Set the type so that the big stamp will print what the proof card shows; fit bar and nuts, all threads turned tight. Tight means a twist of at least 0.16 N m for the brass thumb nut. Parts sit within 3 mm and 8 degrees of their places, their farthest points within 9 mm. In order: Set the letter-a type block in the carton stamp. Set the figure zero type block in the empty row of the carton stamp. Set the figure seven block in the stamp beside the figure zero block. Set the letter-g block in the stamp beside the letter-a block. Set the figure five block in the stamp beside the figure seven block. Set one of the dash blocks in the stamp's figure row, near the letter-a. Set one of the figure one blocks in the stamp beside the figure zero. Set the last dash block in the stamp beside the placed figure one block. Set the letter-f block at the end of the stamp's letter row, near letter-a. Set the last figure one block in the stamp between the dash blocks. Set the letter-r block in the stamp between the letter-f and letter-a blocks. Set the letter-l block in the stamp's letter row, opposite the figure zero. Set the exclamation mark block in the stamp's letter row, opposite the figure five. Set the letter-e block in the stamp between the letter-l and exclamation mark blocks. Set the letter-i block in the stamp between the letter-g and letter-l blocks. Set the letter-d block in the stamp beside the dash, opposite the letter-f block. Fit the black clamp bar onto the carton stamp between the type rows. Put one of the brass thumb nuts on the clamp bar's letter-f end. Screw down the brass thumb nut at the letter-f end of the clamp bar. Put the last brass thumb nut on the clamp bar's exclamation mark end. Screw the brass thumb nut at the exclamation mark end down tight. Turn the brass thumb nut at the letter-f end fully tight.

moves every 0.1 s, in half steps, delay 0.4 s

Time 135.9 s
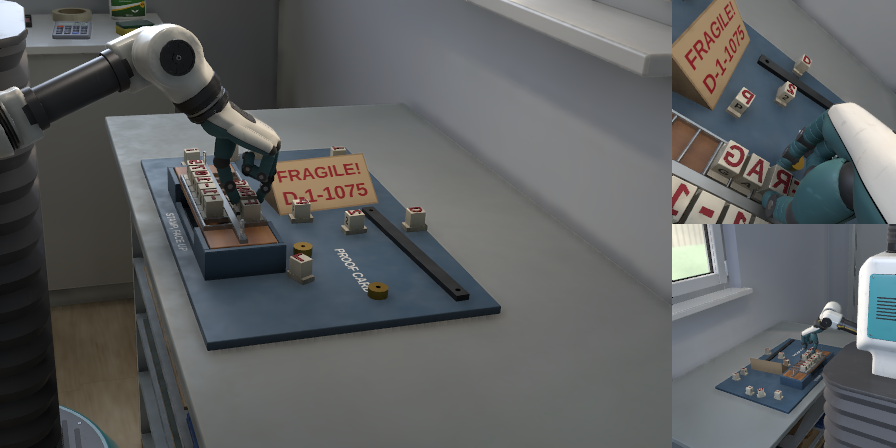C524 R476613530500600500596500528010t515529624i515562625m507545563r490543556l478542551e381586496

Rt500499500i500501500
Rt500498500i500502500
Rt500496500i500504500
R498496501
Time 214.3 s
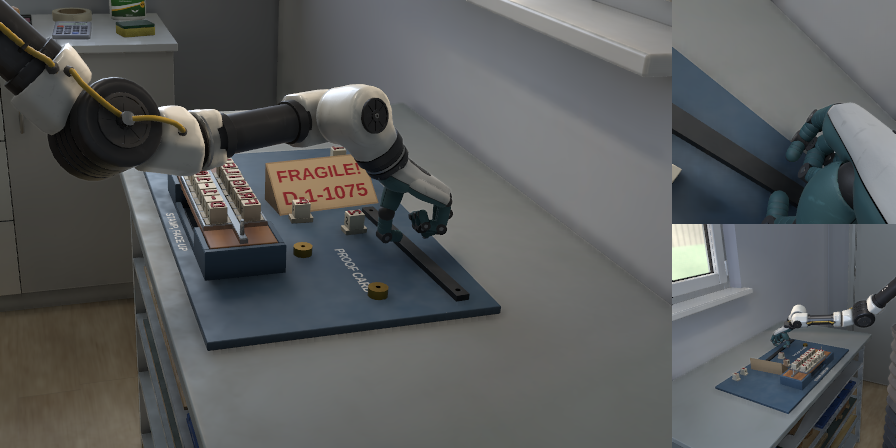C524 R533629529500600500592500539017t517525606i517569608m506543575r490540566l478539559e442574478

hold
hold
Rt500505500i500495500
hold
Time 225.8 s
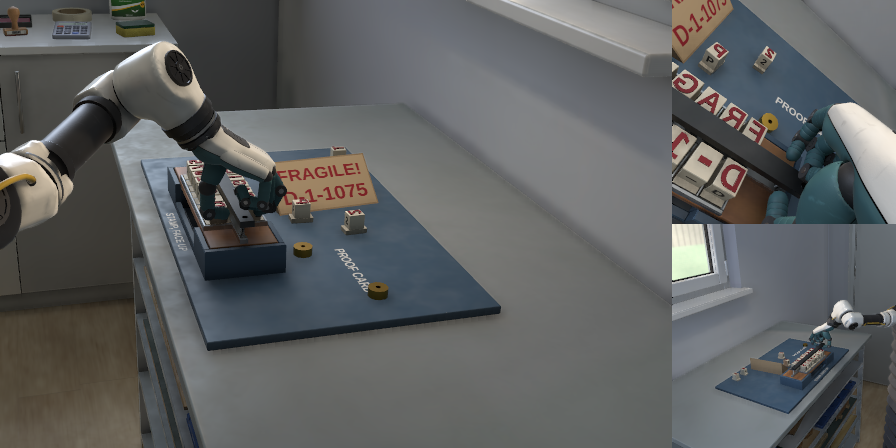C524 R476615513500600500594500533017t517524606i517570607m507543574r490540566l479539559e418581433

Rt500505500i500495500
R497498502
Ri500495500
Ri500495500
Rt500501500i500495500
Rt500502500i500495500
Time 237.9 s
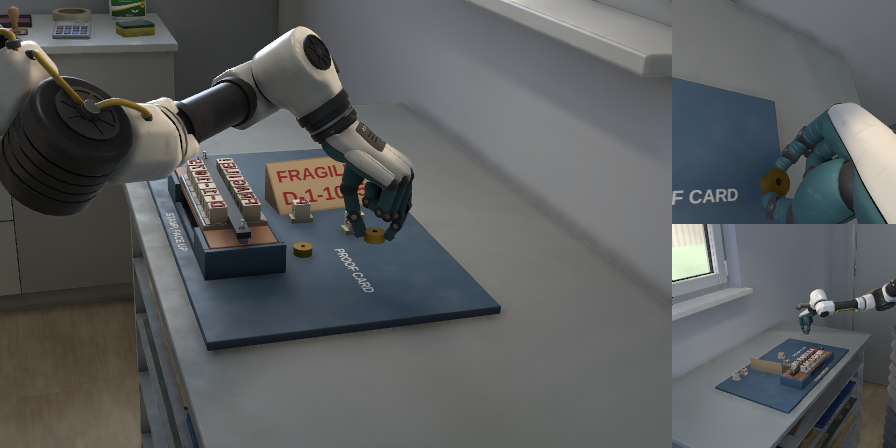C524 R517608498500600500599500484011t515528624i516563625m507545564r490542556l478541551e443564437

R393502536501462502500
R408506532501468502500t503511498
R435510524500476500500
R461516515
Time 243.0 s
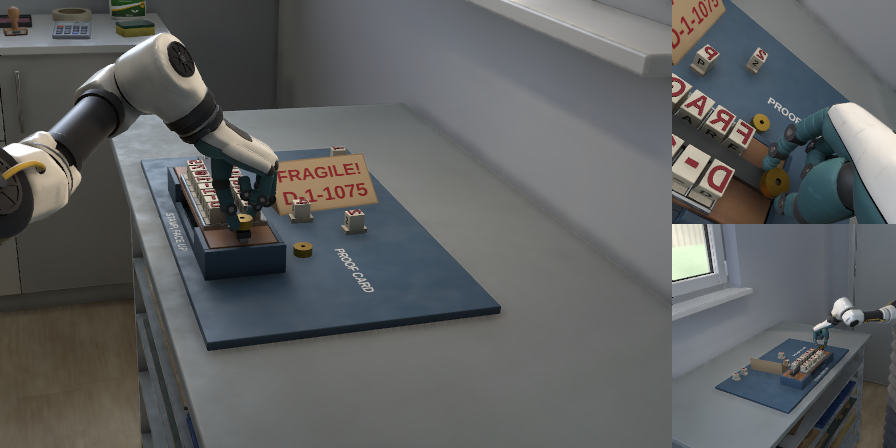C524 R477613511500600500595500532005t503531625i527557625m507545568r490542561l478540556e422577430

Rt511510497i495492497
Rt509511497
Rt505500500i498501500
Rt503497500i499504500
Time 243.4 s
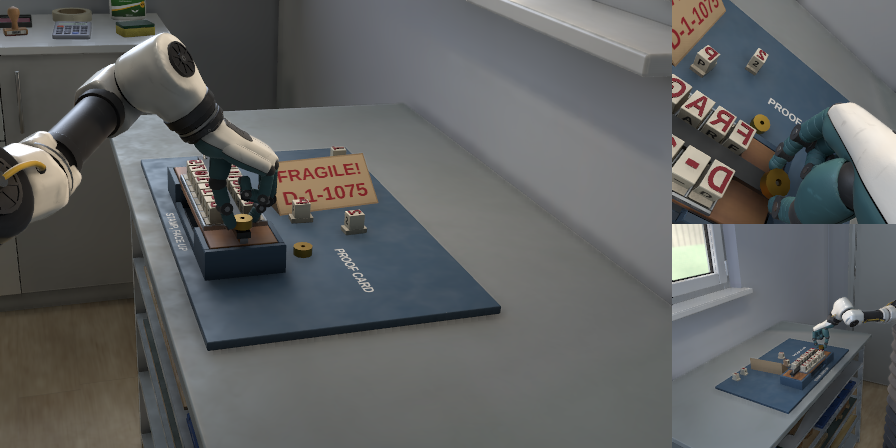C524 R477613511500600500595500532011t509528625i521561626m507545569r490542561l478540556e422577430

Rt502496500i499505500
Rt496497500i502503500
Rt489500500i509500500
Rt484505500i514496500
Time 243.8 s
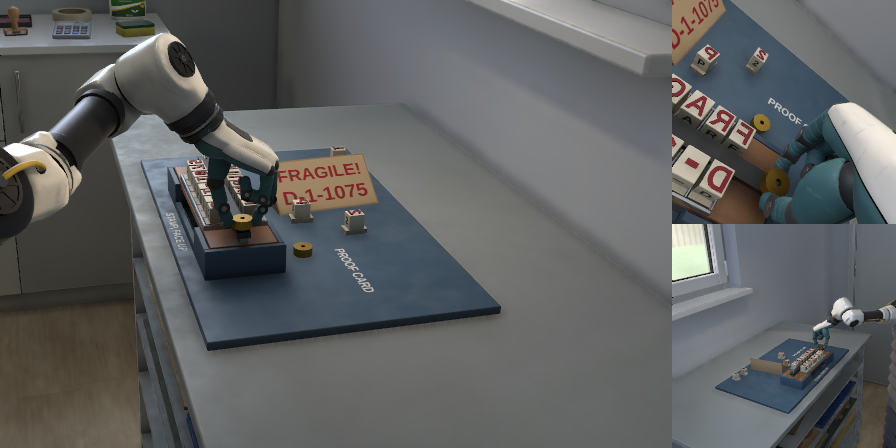C524 R477613511500600500595500532013t517526625i516563626m507545569r490542561l478540556e422577430

Rt486508500i514493500
Rt493509499i507492499
Rt502510499i499491498
Rt508510499i494490498
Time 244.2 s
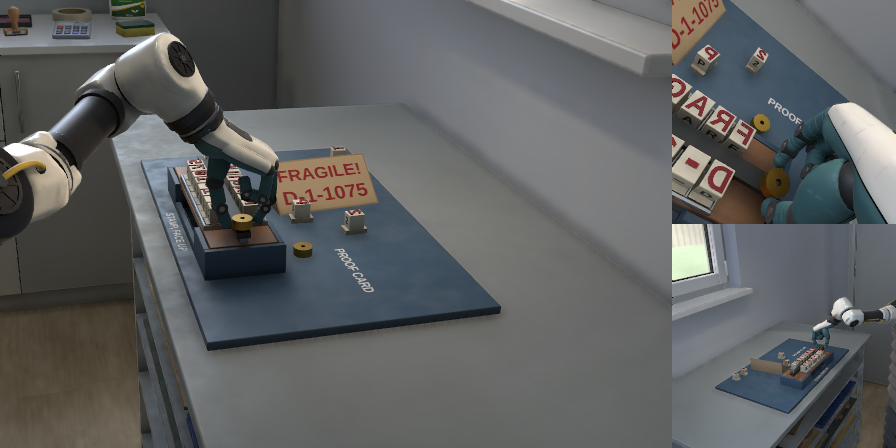C524 R477613511500600500595500532016t507524625i525566626m507545569r490542561l478540556e422577430

Rt510507499i494492498
hold
Rt509506499i495494497
Rt510506499i495494497
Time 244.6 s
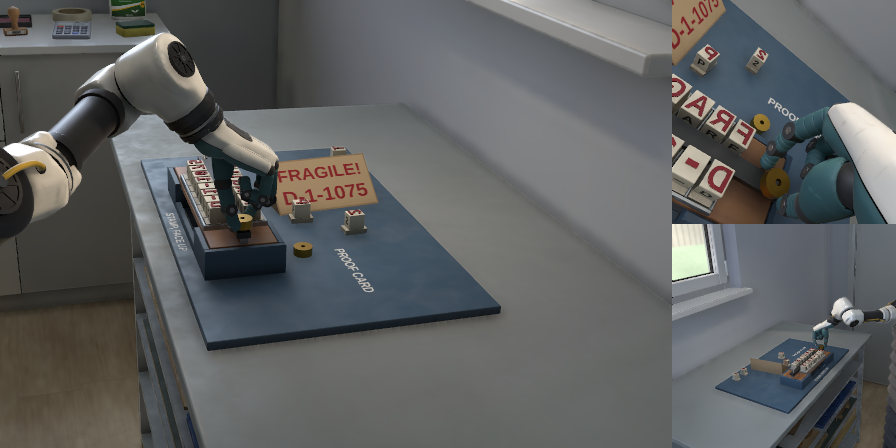C524 R477613511500600500595500532004t501533625i530557625m507545569r490542561l478540556e422577430

Rt511507498i494495497
Rt512507498i493494497
Rt512508498i493494498
Rt512510498i494492498
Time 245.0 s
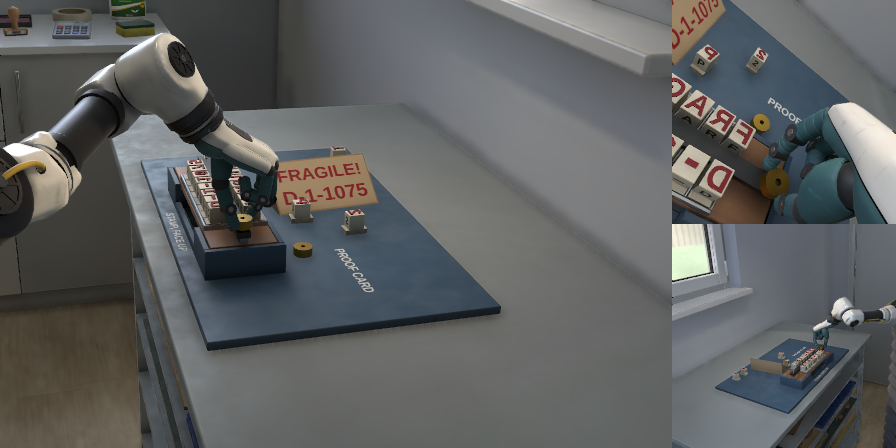C524 R477613511500600500595500532005t504531625i527557625m507545569r490542561l478540556e422577430

Ri496491497
Rt505501500i496501500
Rt503498500i498503500
Rt502496500i499505500
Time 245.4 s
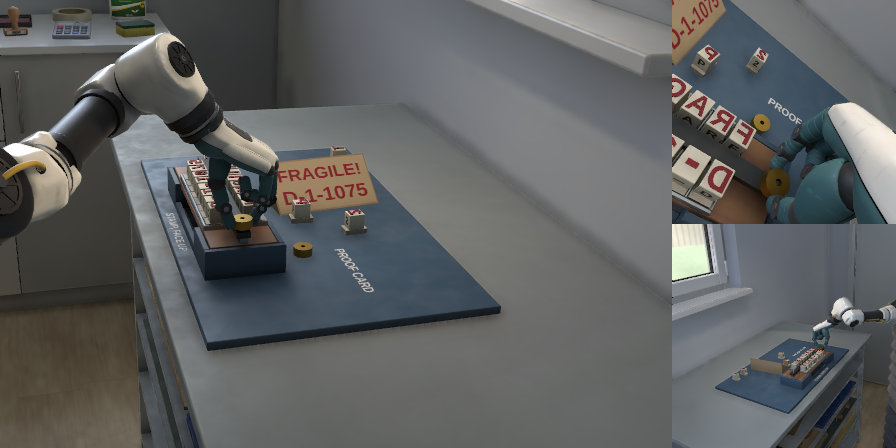C524 R477613511500600500595500532012t512527625i519562626m507545569r490542561l478540556e422577430

Rt499497499i501504499
Rt492499499i507502499
Rt486503500i513497500
Rt485507500i515493500
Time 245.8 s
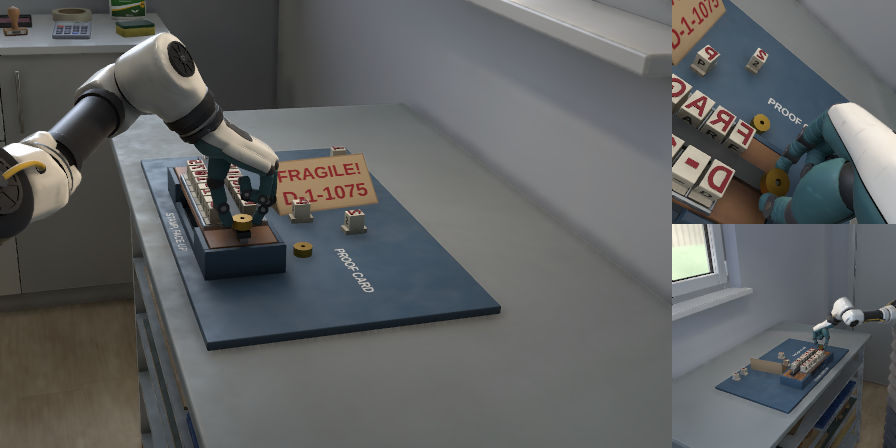C524 R477613511500600500595500532015t517526625i515564626m507545569r490542561l478540556e422577430

Rt490508500i509492500
Rt499509499i502492499
Rt505510499i495490498
Rt508510499i494490498
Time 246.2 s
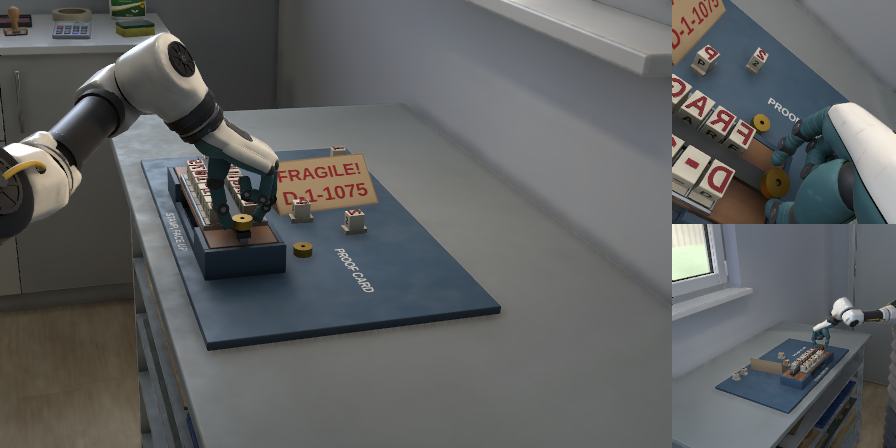C524 R477613511500600500595500532016t507525625i525566625m507545569r490542561l478540556e422577430

Rt509507500i495493498
Ri495494498
Rt510506499i495494497
Rt511506498i494495497
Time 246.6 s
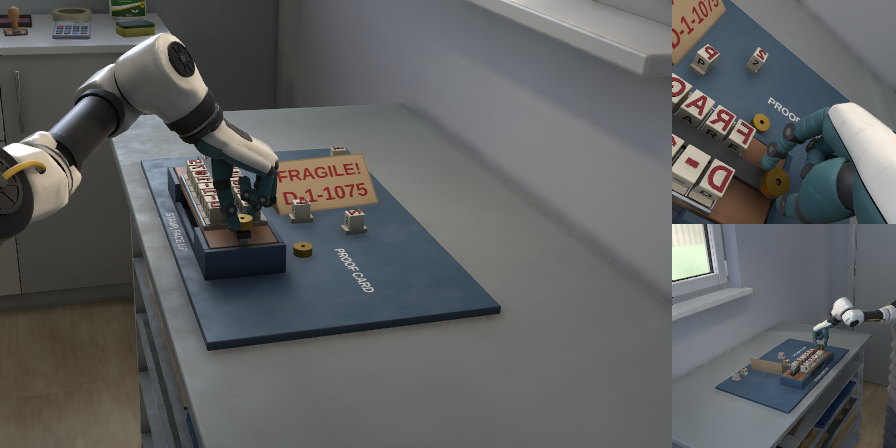C524 R477613511500600500595500532003t502533625i529557625m507545569r490542561l478540556e422577430

Rt512507498i494494497
Rt512508498i493494497
Rt512509497i494493497
Rt511510497i495492497
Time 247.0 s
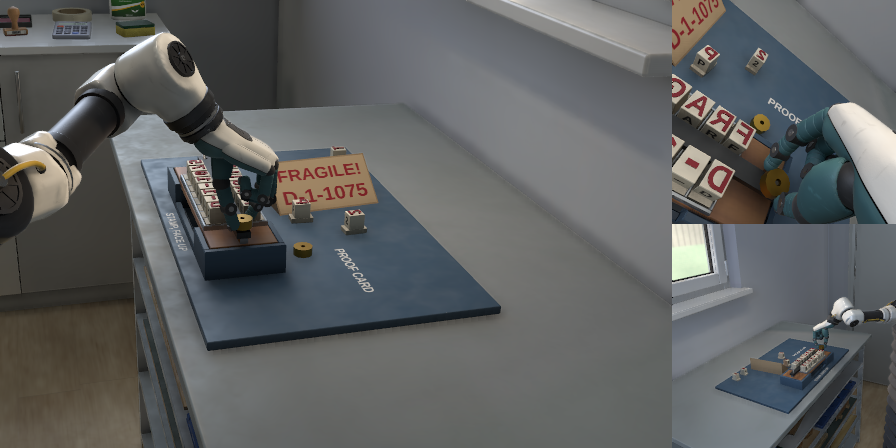C524 R477613511500600500595500532007t505530625i526559625m507545569r490542561l478540556e422577430

hold
Rt504500500i498501500
Rt502497500i499505500
Rt501496500
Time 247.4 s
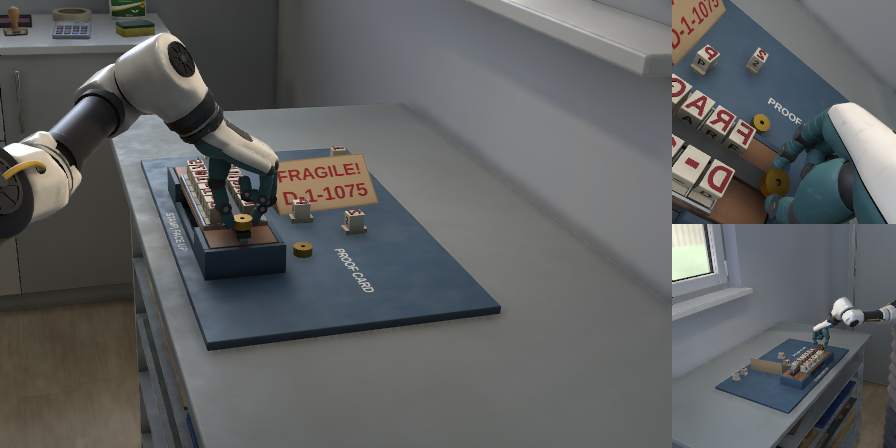C524 R477613511500600500595500532012t514527625i517562625m507545569r490542561l478540556e422577430

Rt495497500i504503500
Rt488501500i511499500
Rt484506500i515495500
Rt487508500i513493500
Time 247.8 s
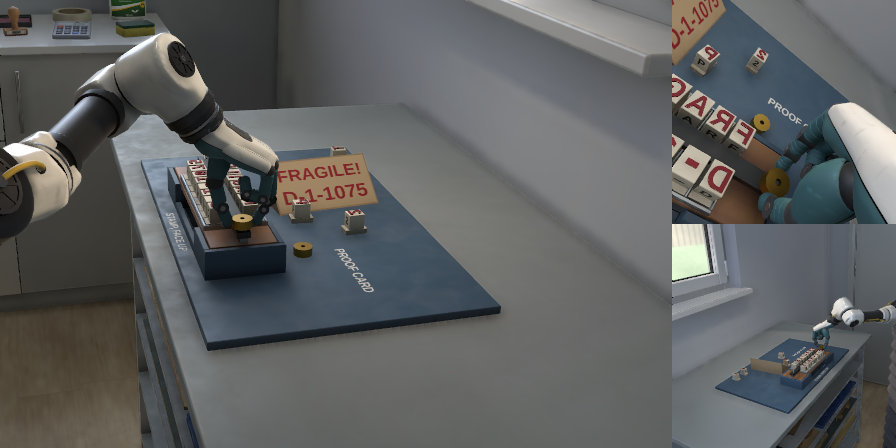C524 R477613511500600500595500532016t518525625i515566625m507545569r490542561l478540556e422577430

Rt495508500i505492500
Rt503510499i497491498
Rt507511499i493489498
Rt509507499
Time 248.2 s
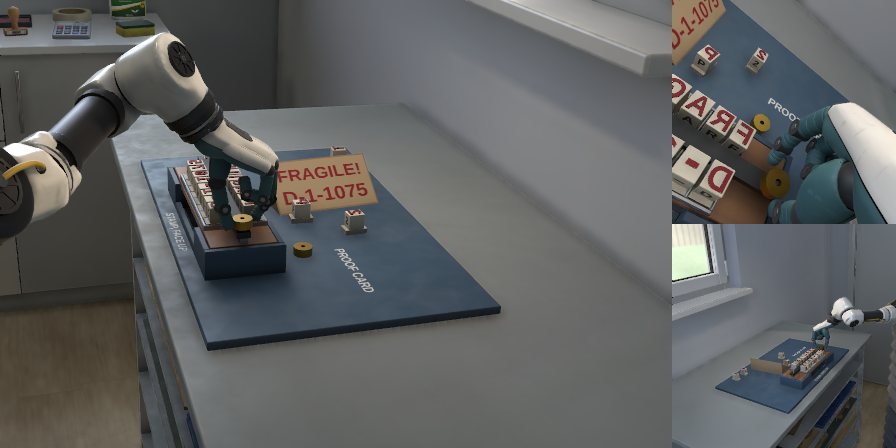C524 R477613511500600500595500532013t504527625i528564626m507545569r490542561l478540556e422577430

Ri496493498
Rt509506499i495494497
Rt510507499i494494497
R497498502t511507498i493495497
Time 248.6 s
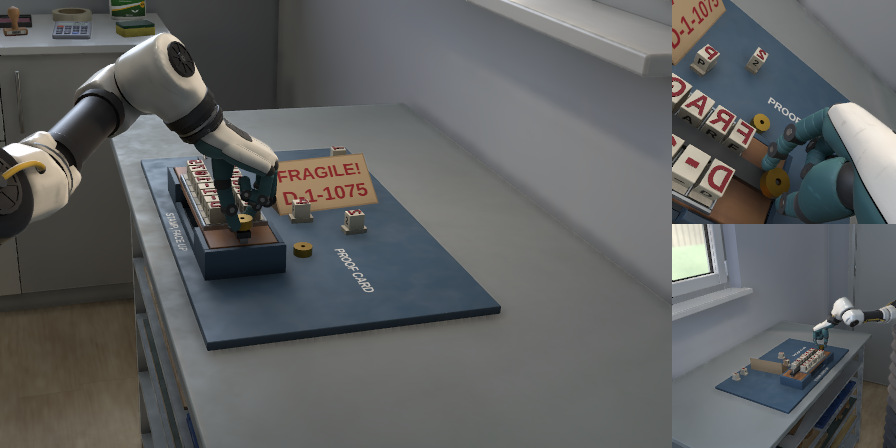C524 R477613511500600500595500532004t502533625i529557626m507545569r490542561l478540556e422577430

Rt512508498i493494497
Rt512509498i494493497
Rt511510497i495491497
Rt510511497
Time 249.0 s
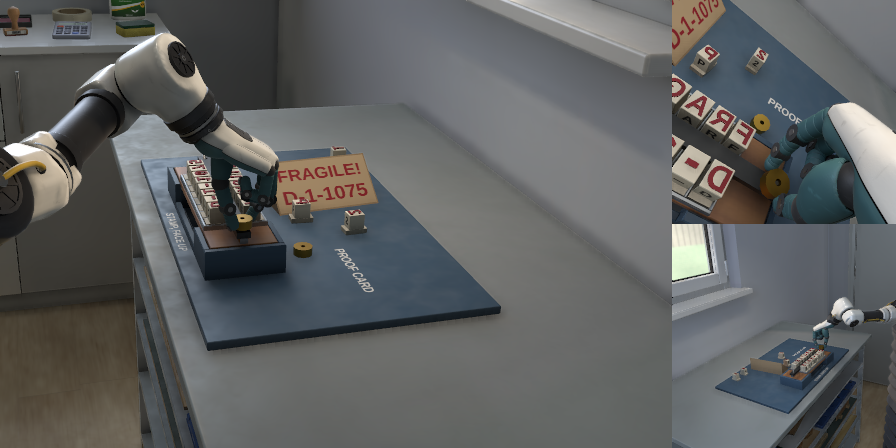C524 R477613511500600500595500532007t504530625i525559626m507545569r490542561l478540556e422577430

Rt505500500i497500500
Rt503497500i499503500
Rt502496500i499504500
Rt498497499i502503499
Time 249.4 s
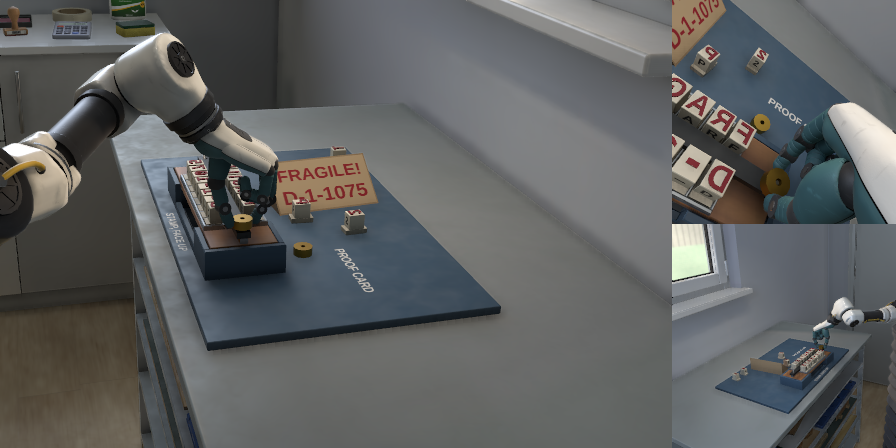C524 R477613511500600500595500532012t515528625i516563626m507545569r490542561l478540556e422577430

Rt491499500i508501500
Rt485504500i514497500
Rt484507500i514493500
Rt491508499i508492499
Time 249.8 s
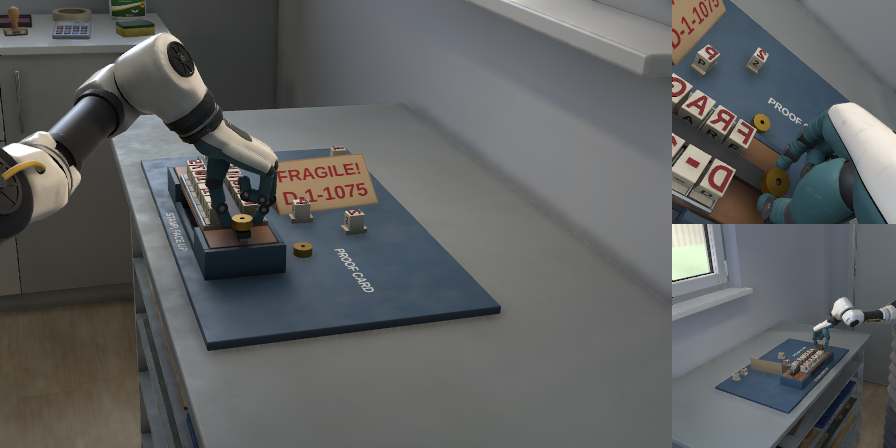C524 R477613511500600500595500532016t518524625i515566626m507545569r490542561l478540556e422577430

Rt500509500i500491499
Rt507510499i495490498
Rt509510499i494490498
Rt509506500i495493498
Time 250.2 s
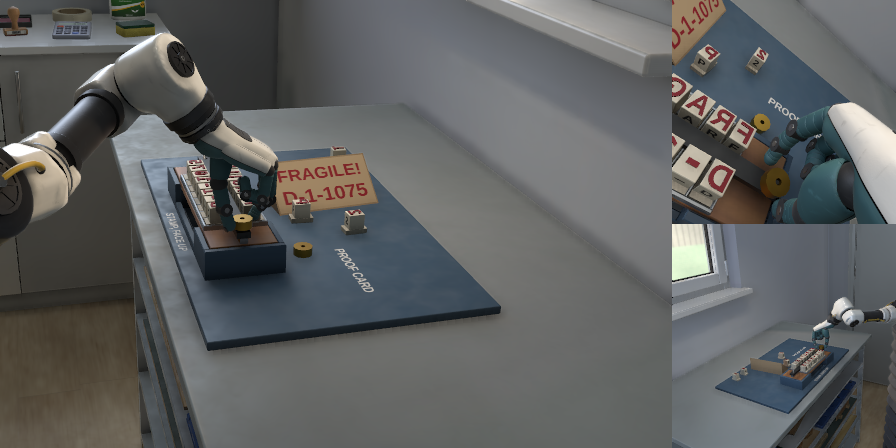C524 R477613511500600500595500532011t501528625i531562626m507545569r490542561l478540556e422577430

Rt509506499i495494497
Rt510506499i494494497
Rt511506498i494494497
Rt512507498i493494497
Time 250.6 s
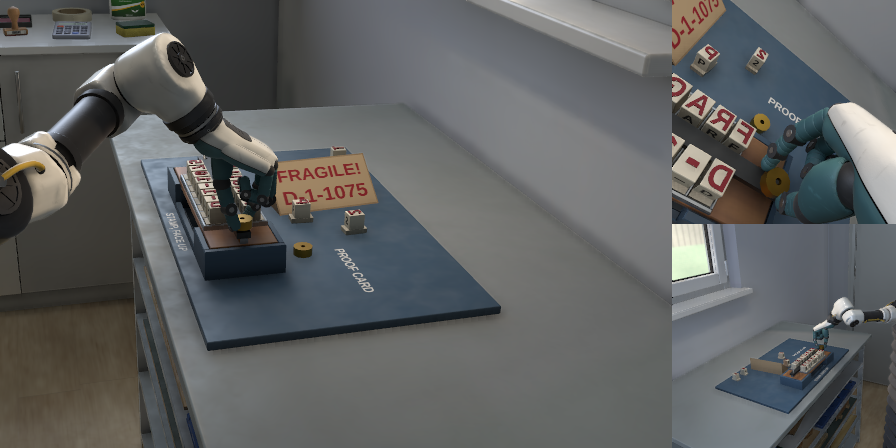C524 R477613511500600500595500532003t503533625i529557626m507545569r490542561l478540556e422577430

Rt512508498i493493497
Rt512509498i494492497
Rt510510497i495491497
Rt508511497i498490497
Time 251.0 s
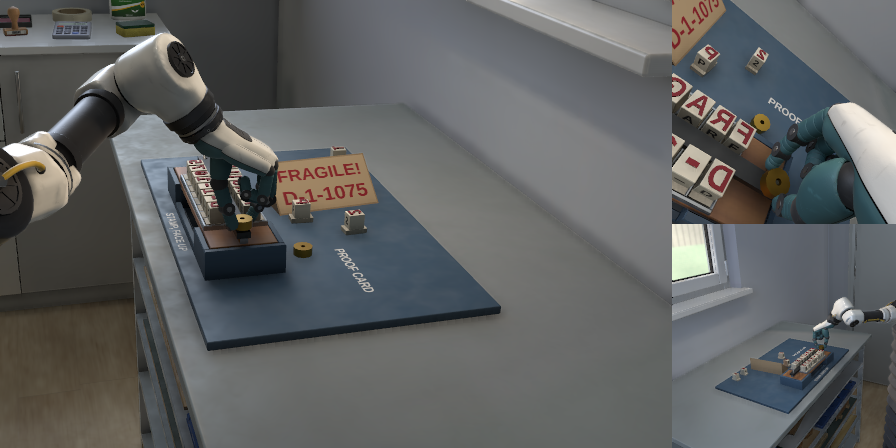C524 R477613511500600500595500532008t506530625i525560626m507545569r490542561l478540556e422577430

Rt503499500i498502500
Rt502496500i499505500
Rt500496500i500504500
Rt494498500i506502500
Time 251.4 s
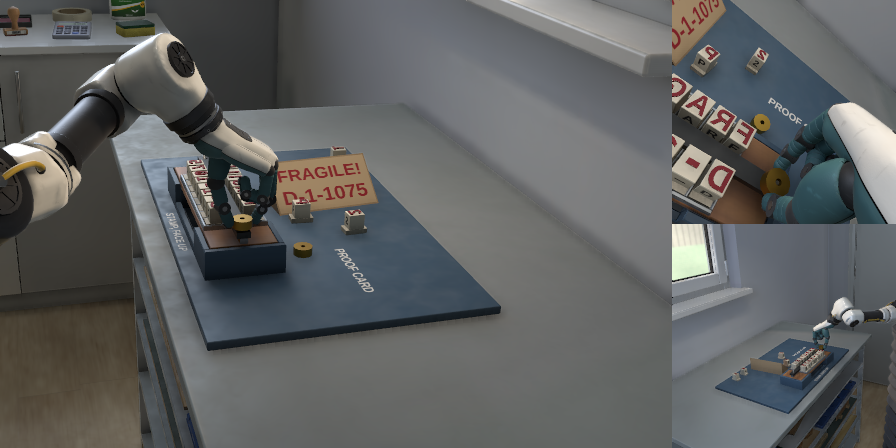C524 R477613511500600500595500532012t515527625i516563626m507545569r490542561l478540556e422577430

Rt487502500i512498500
Rt484506500i515494500
Rt488508499i511492499
Rt496508499i503492499
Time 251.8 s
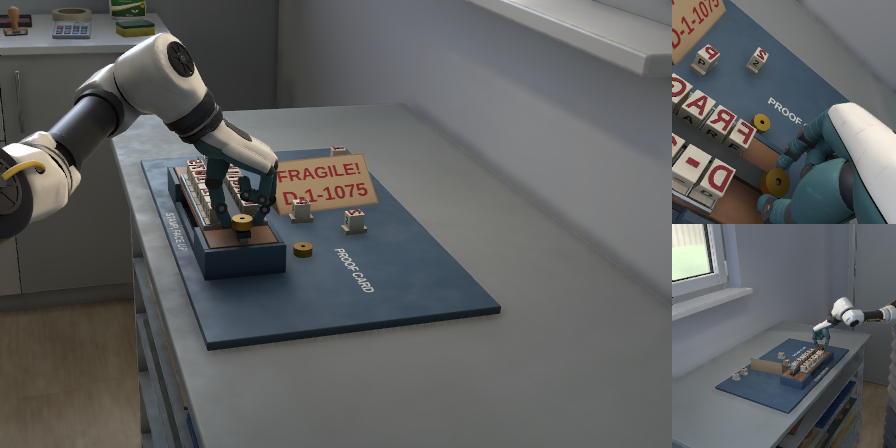C524 R477613511500600500595500532018t516524625i517567626m507545569r490542561l478540556e422577430

Rt504510499i496491498
Rt508510499i493490497
Rt509507500i495493498
Rt509506500
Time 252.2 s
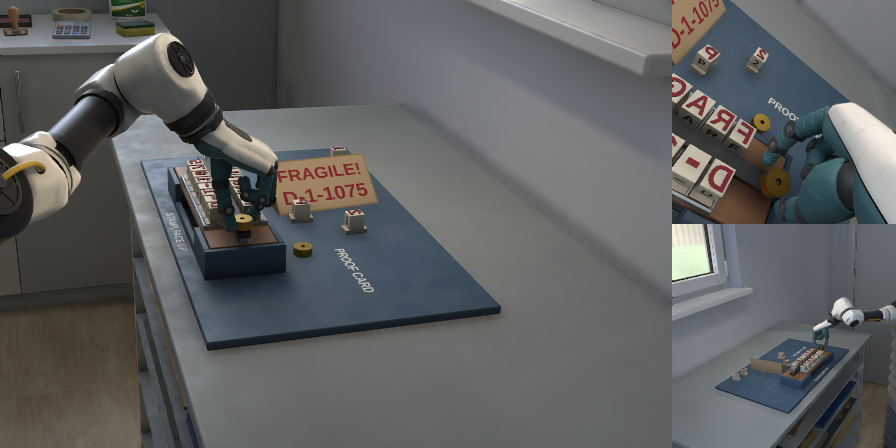C524 R477613511500600500595500532008t500530625i532560625m507545569r490542561l478540556e422577430

Rt510506499i495494498
Rt511506498i494494497
Rt511506498i493494497
Rt512507498i494493497
Rt512509498i494492497
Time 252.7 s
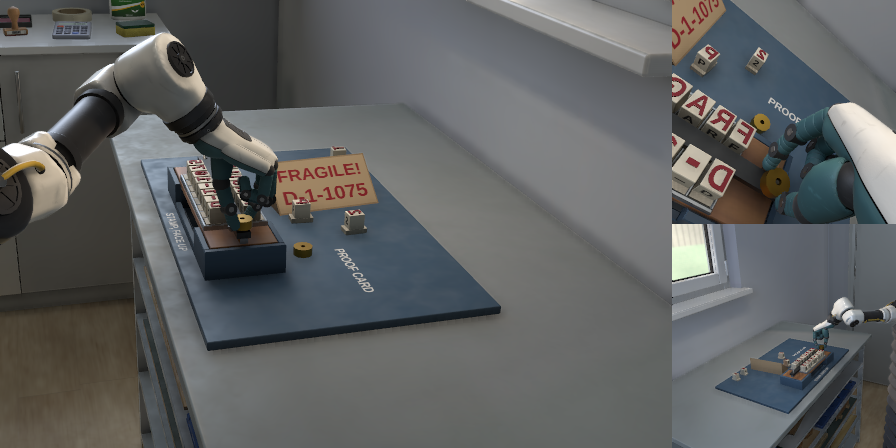C524 R477613511500600500595500532004t503532625i528557625m507545569r490542561l478540556e422577430

Ri495491497
Rt509511497
Rt504500500i497501500
Rt503497500i498504500
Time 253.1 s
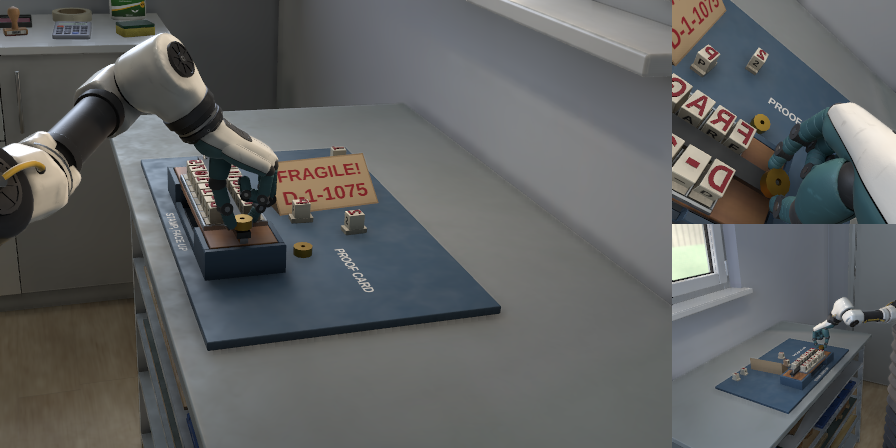C524 R477613511500600500595500532010t508529625i522561626m507545569r490542561l478540556e422577430

Rt501496500i499504500
Rt496497500i503503500
Rt490500500i510500500
Rt485504500i515496500
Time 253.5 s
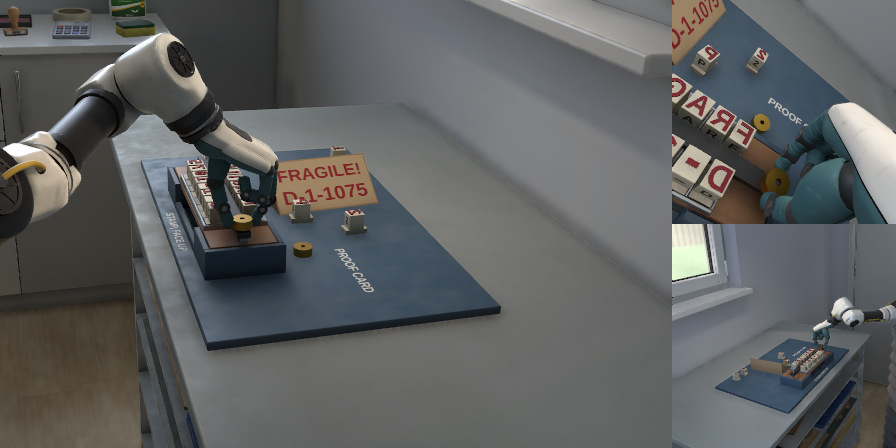C524 R477613511500600500595500532012t516527625i516563626m507545569r490542561l478540556e422577430

Rt486507499i514493499
Rt493508499i506492499
Rt501510500i498491499
Rt507511499i494490498
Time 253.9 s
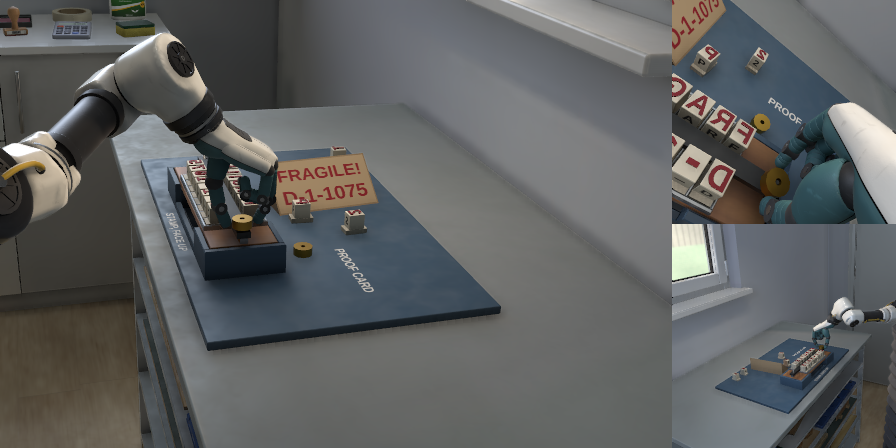C524 R477613511500600500595500532017t510524625i522566626m507545569r490542561l478540556e422577430

Rt509507500i494492498
Rt509506499
Rt509506499i495494497
Rt510506499i495494497
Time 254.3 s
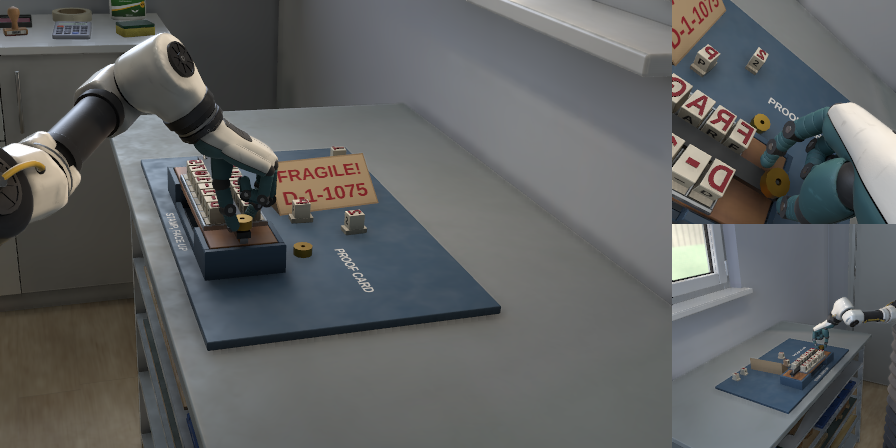C524 R477613511500600500595500532005t501532625i531558625m507545569r490542561l478540556e422577430

Rt511506498i494494497
Rt512507498i493494497
Rt512508498i493493497
Rt511509497i494492497
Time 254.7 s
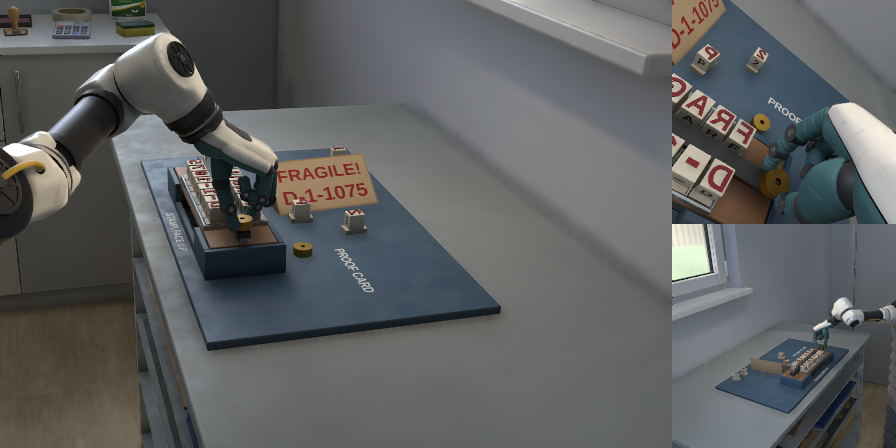C524 R477613511500600500595500532005t504532625i527558625m507545569r490542561l478540556e422577430

Rt510510497
Rt505500500i497500500
Rt503498500i499502500
Rt502496500i499504500
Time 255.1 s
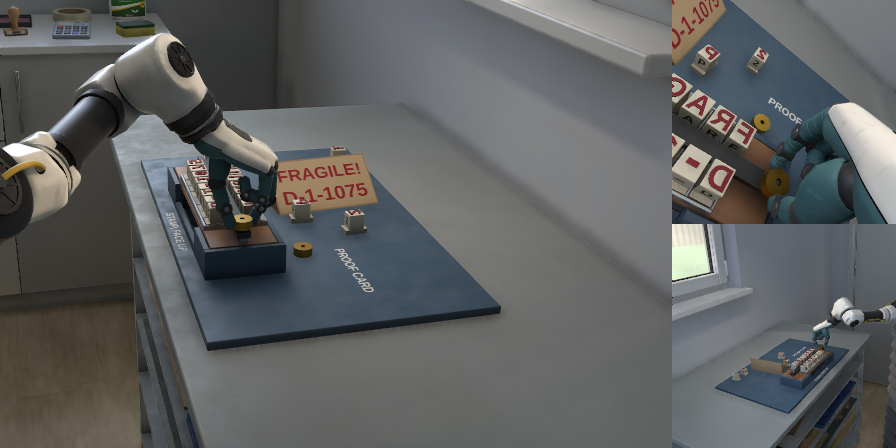C524 R477613511500600500595500532011t510528625i520562626m507545569r490542561l478540556e422577430

Rt499497500i501503500
Rt492498500i507502500
Rt486503500i513498500
Rt484507500i514494500
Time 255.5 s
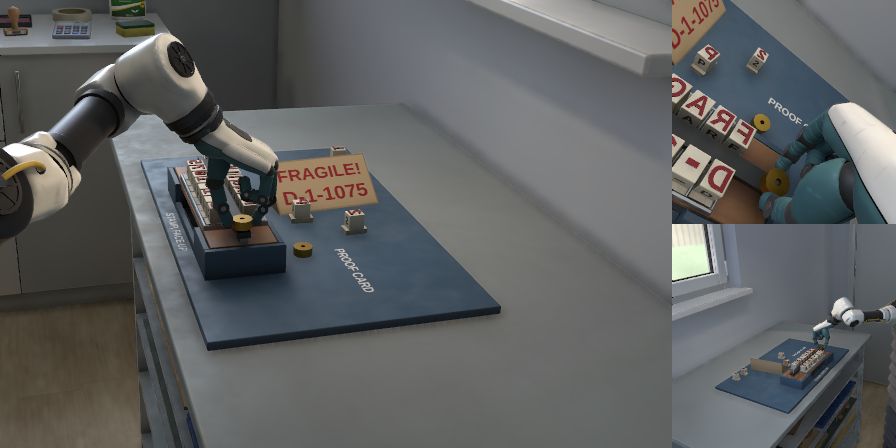C524 R477613511500600500595500532014t517526625i515565626m507545569r490542561l478540556e422577430

Rt489508500i509492500
Rt498509499i501491499
Rt506510499i496490498
Rt509510499i494490497
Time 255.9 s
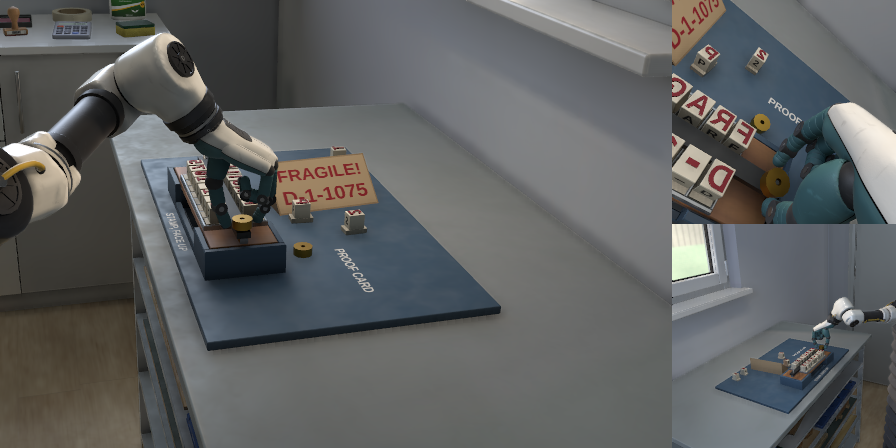C524 R477613511500600500595500532016t507525625i525566626m507545569r490542561l478540556e422577430

Rt509506500i495493498
Rt509506500
Rt510506499i495494497
Rt511506498i494494497
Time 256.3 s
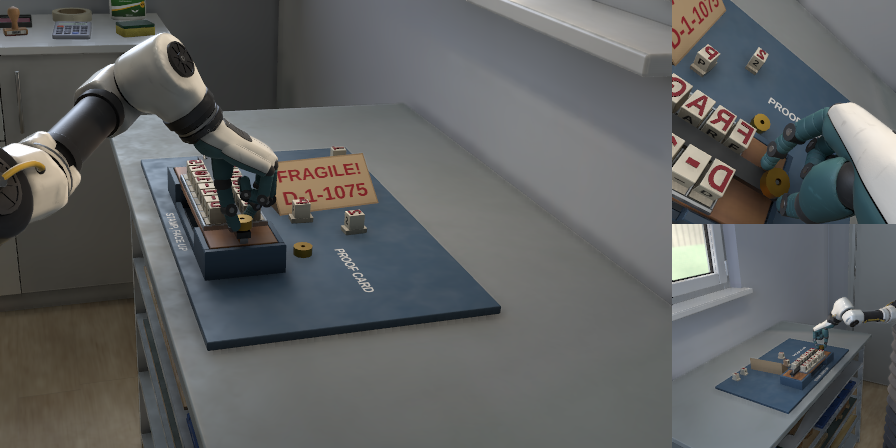C524 R477613511500600500595500532003t501533625i530557625m507545569r490542561l478540556e422577430

Rt512506498i493494497
Rt512507498i493493497
Rt512509498i494492497
Rt510510497i495491497
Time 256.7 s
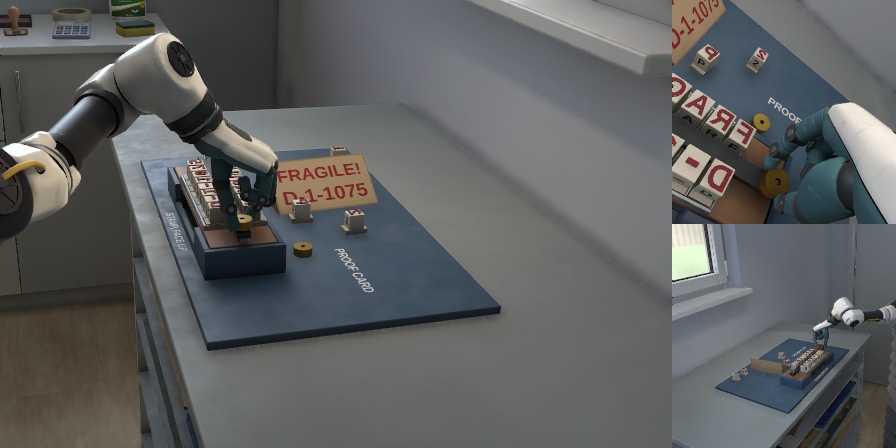C524 R477613511500600500595500532006t505531625i526559626m507545569r490542561l478540556e422577430

Rt508511497
Rt504499500i497501500
Rt503496500i499504500
Rt501496500i499504500
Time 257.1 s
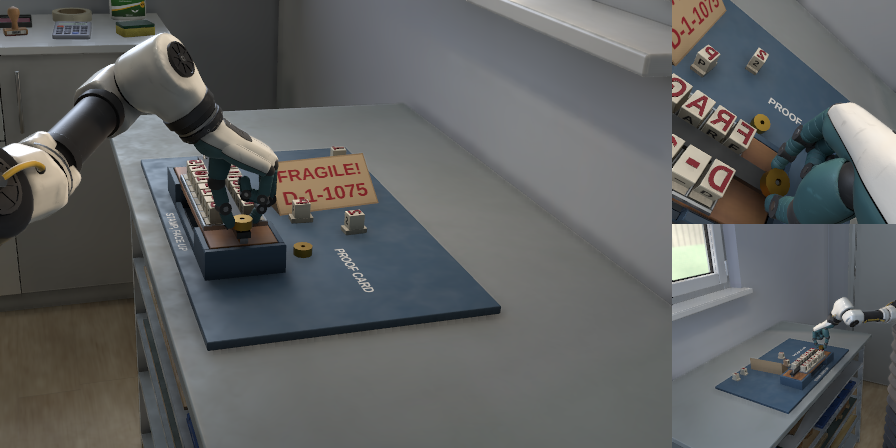C524 R477613511500600500595500532011t513528625i519562626m507545569r490542561l478540556e422577430

Rt495497500i504503500
Rt488501500i511499500
Rt484505500i515495500
Rt487508499i513493499
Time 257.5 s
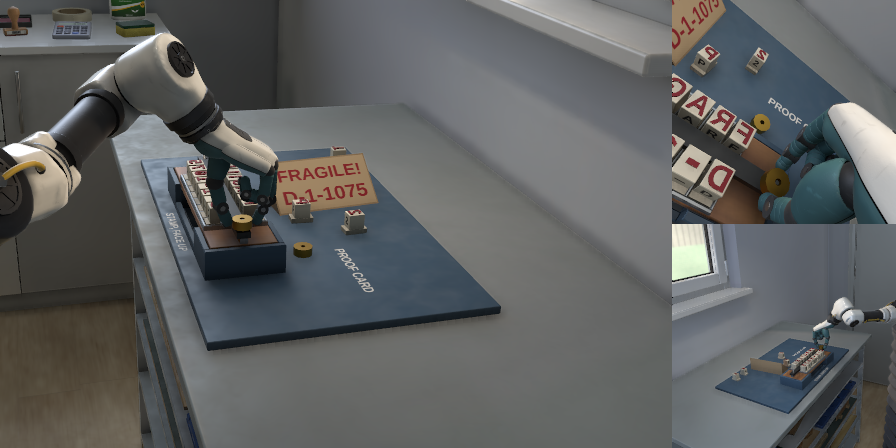C524 R477613511500600500595500532016t518524625i515566626m507545569r490542561l478540556e422577430

Rt495509499i505492499
Rt503510499i497491498
Rt507510500i493489498
Rt509507500i494493498
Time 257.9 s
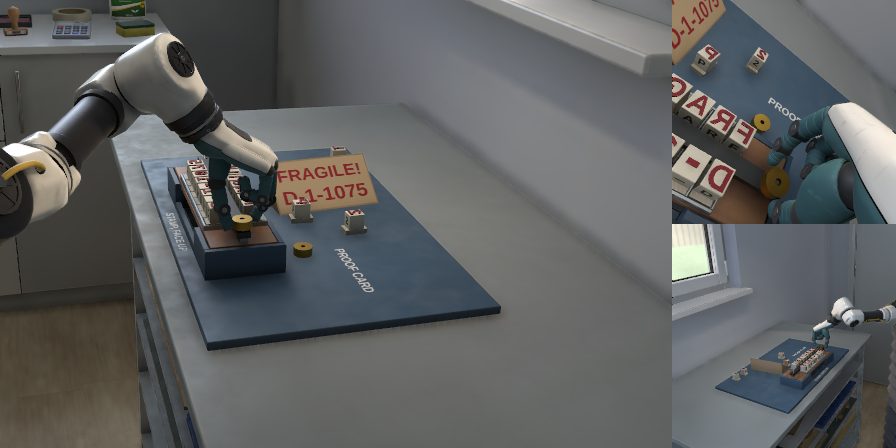C524 R477613511500600500595500532014t504526625i528564626m507545569r490542561l478540556e422577430

R500500503
Rt509506499i495494497
Rt510506498i495494497
Rt512506498i494494497
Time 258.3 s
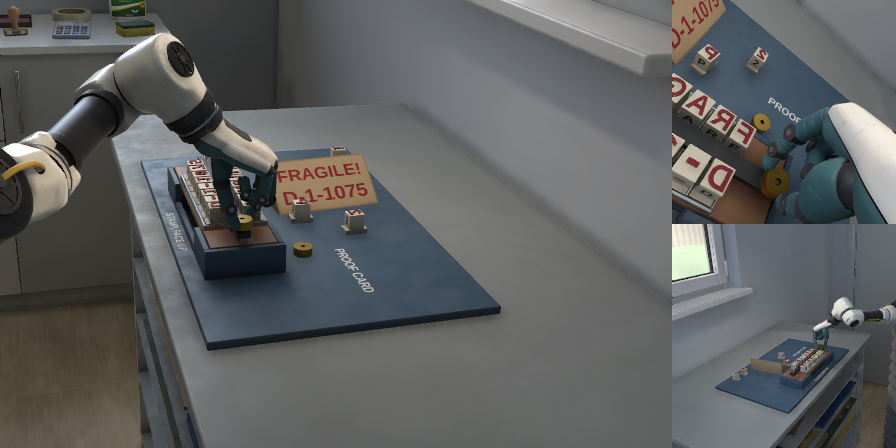C524 R477613511500600500595500532003t502533625i529557625m507545569r490542561l478540556e422577430

Rt512507498i493494497
Rt513508498i494493497
Ri495492497
Rt510511497
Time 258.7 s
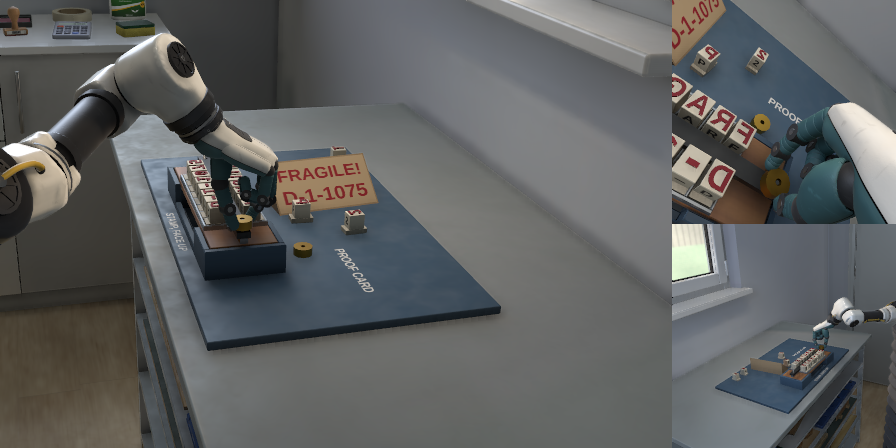C524 R477613511500600500595500532007t504531624i525559625m507545569r490542561l478540556e422577430

Rt505500500i497501500
Rt503498499i498503500
Rt502496500i499505500
Rt498497500i502503500
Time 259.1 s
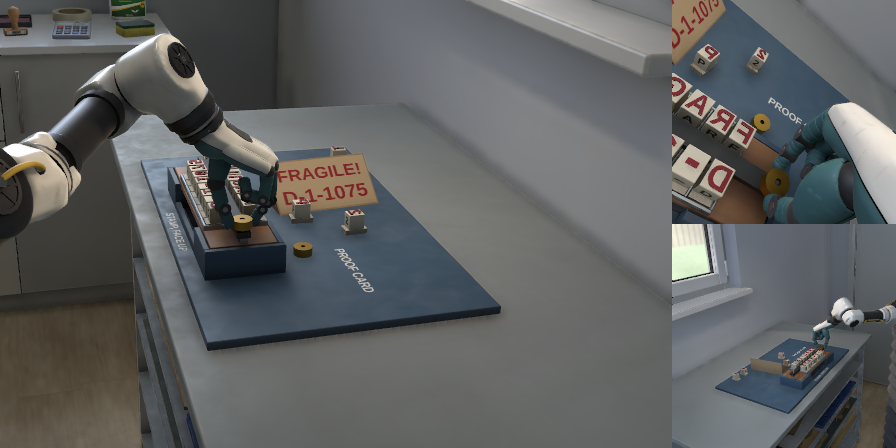C524 R477613511500600500595500532012t514527625i517562625m507545569r490542561l478540556e422577430

Rt491499500i509501500
Rt485504500i514496500
Rt485507500i514493500
Rt491508500i507493500
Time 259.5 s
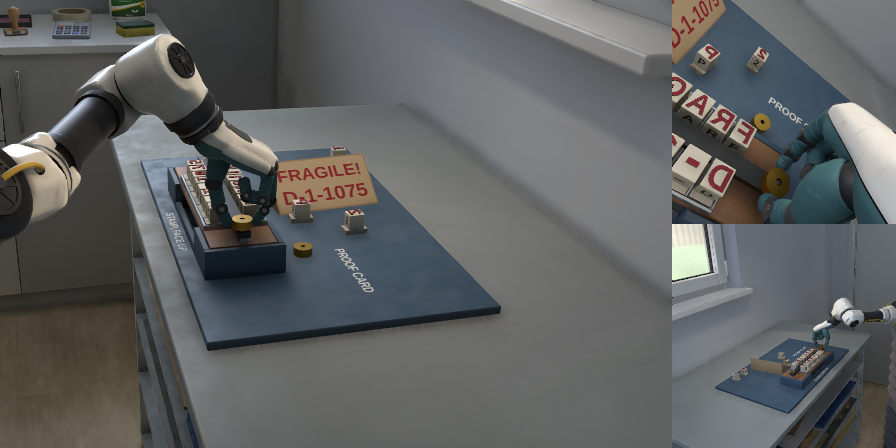C524 R477613511500600500595500532017t517524625i516567625m507545569r490542561l478540556e422577430

Rt500509500i500492499
Rt506510499i494490498
Rt508510499i494490497
Rt509507499i495493498
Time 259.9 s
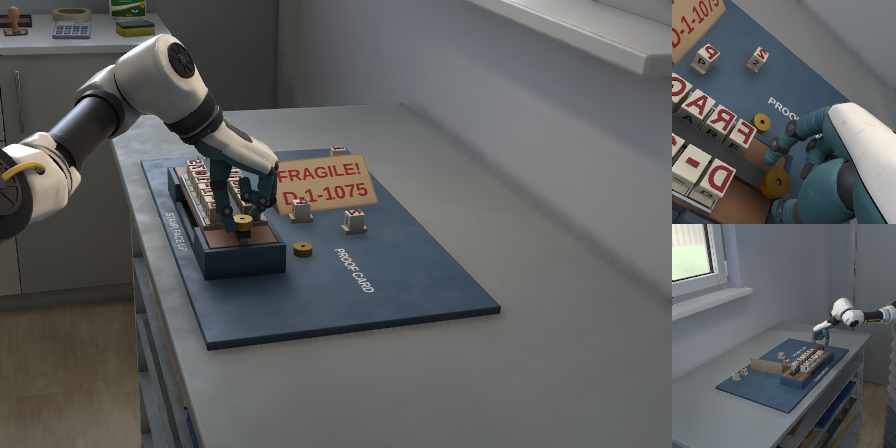C524 R477613511500600500595500532011t502528625i531562626m507545569r490542561l478540556e422577430

Rt509506499
Rt510506499i495494498
Rt511506499i494494497
Rt512507498i493494497
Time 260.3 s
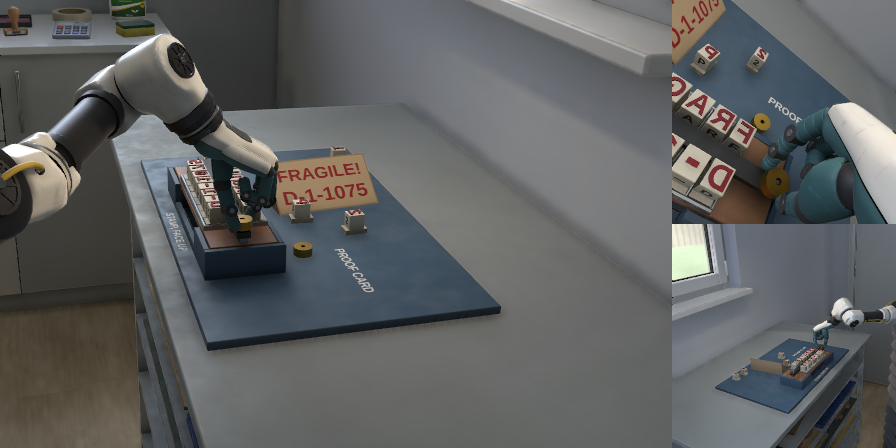C524 R477613511500600500595500532003t502533625i529557625m507545569r490542561l478540556e422577430

Rt512508498i493494497
Rt512509497i494492497
Ri495491497
Rt508511497
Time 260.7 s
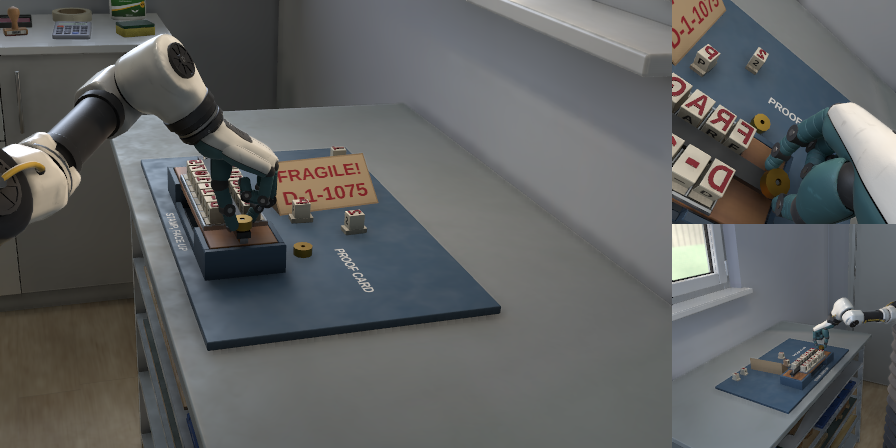C524 R477613511500600500595500532008t506530625i525559626m507545569r490542561l478540556e422577430

Rt503499500i498502500
Rt502496500i499505500
Rt500496500i501505500
Rt494498500i506502500
